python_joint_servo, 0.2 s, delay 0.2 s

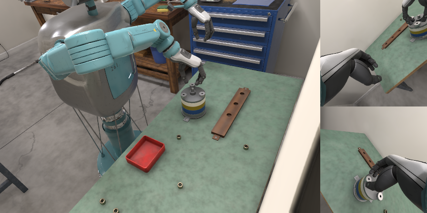R joints 126 24 -109 116 69 -70 92, 500 -43 120, 0 1 -100, 99 12 0, 26, tips 15 26 125, 24 68 126, 7 67 125. L joints 119 66 -91 130 77 -74 53, 468 225 169, 0 0 -100, -97 25 0, 27, tips 15 -26 125, 23 -68 126, 6 -68 126. Torso joints 235. Base. Camera 722 -700 606, -38 66 -65, 91 39 -14
right.servo_j([2.201, 0.418, -1.899, 2.028, 1.202, -1.221, 1.605])
right.gripper.move(0.026)
right.move_thumb(0.015, 0.026, 0.125)
right.move_index(0.024, 0.068, 0.126)
right.move_middle(0.007, 0.067, 0.125)
left.servo_j([2.086, 1.150, -1.585, 2.272, 1.345, -1.291, 0.927])
left.gripper.move(0.027)
left.move_thumb(0.015, -0.026, 0.125)
left.move_index(0.023, -0.068, 0.126)
left.move_middle(0.006, -0.068, 0.126)
torso.move(0.235)
base.move(0.000, 0.000, 0.000)

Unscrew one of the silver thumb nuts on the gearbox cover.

right.servo_j([2.164, 0.235, -1.897, 1.912, 1.281, -1.518, 2.058])
right.gripper.move(0.014)
right.move_thumb(0.015, 0.032, 0.125)
right.move_index(0.024, 0.061, 0.125)
right.move_middle(0.007, 0.062, 0.125)
left.servo_j([2.085, 1.149, -1.586, 2.272, 1.345, -1.291, 0.928])
left.move_thumb(0.015, -0.025, 0.125)
left.move_middle(0.006, -0.067, 0.126)
